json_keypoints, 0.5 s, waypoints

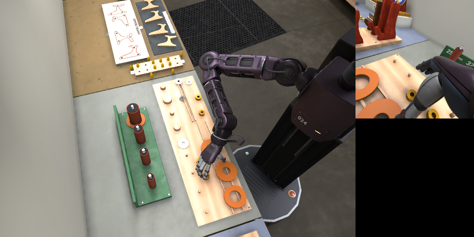R 419 -145 80, 8 38 -92, 100 -5 7, 81, tips 13 -17 100, 17 93 102, 3 96 102, -10 97 99, -24 94 81. Base. Camera 761 17 1028, -35 -39 -85, -75 66 1
{"arm": {"points": [409.1, -190.1, 191.0, 368.6, -142.1, 77.0, 468.8, -147.4, 83.6], "thumb": [12.9, -17.0, 99.7], "index": [17.3, 93.3, 102.4], "middle": [3.1, 96.5, 101.7], "ring": [-10.3, 96.7, 98.7], "little": [-23.8, 94.1, 81.4]}, "base": [0.0, 0.0, 0.000]}

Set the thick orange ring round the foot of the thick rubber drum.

{"arm": {"points": [417.5, -63.7, 161.2, 362.8, -33.9, 46.9, 460.8, -11.2, 50.2], "thumb": [12.7, -16.5, 99.4], "index": [17.4, 97.0, 99.8], "middle": [3.1, 96.2, 101.1], "ring": [-10.3, 96.5, 98.1], "little": [-23.6, 93.9, 81.7]}, "base": [-0.1, -0.1, 0.000]}
